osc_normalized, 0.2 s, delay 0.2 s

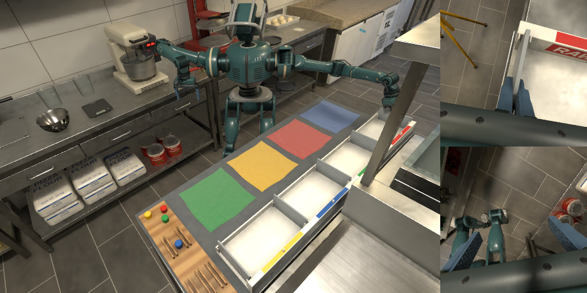R 312 -323 184, 0 0 -100, 0 -100 0, 110. L 268 803 51, 27 32 -91, 77 -64 0, 5. Base. Camera 1499 140 876, -73 -19 -65, -18 98 -9

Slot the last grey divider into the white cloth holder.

[0.000, 0.000, 0.000, 0.000, 0.000, 0.000, -1.00, 0.000, 0.000, 0.000, 0.001, -0.008, -0.003, 0.45, 0.000, 0.000, 0.000]
